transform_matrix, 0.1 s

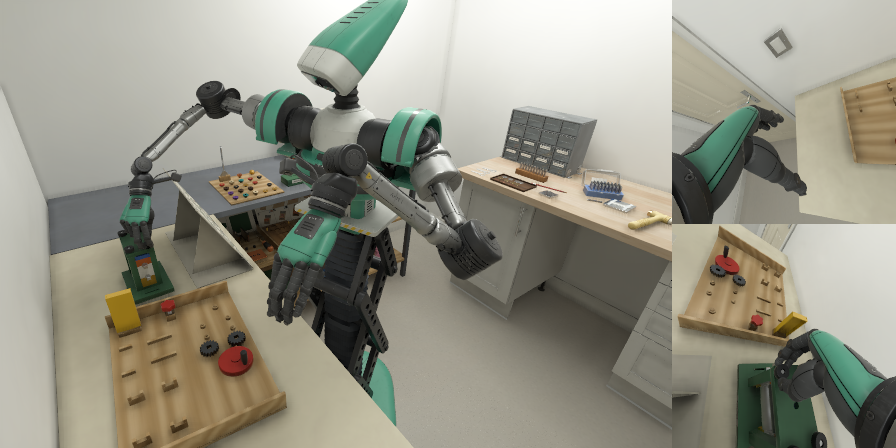R 371 -446 1030, 0 0 -100, 79 61 0, 14, tips 6 32 123, 25 59 124, 6 64 125, -10 42 56, -22 42 51. L 494 227 1235, 0 0 -100, -100 0 0, 96, tips 15 12 123, 21 -106 124, 4 -106 125, -13 -107 122, -28 -104 102. Base. Camera 874 545 1631, -73 -48 -48, -55 83 2
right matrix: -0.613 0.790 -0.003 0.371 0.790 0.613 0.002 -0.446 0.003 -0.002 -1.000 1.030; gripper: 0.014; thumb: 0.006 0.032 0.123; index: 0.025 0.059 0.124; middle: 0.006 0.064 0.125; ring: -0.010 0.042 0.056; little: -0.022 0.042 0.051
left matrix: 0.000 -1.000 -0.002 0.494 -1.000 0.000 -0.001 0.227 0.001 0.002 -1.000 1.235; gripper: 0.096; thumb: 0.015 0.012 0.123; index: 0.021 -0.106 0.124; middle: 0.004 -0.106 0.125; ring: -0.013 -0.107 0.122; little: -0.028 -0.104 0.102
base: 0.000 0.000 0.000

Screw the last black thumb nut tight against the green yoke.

right matrix: -0.475 0.880 -0.008 0.373 0.880 0.475 -0.005 -0.448 0.000 -0.010 -1.000 1.031; gripper: 0.000; thumb: 0.023 0.068 0.105; index: 0.021 0.045 0.119; middle: 0.005 0.044 0.115; ring: -0.010 0.044 0.055; little: -0.021 0.041 0.052
left matrix: 0.000 -1.000 -0.002 0.495 -1.000 0.000 0.000 0.226 0.000 0.002 -1.000 1.234
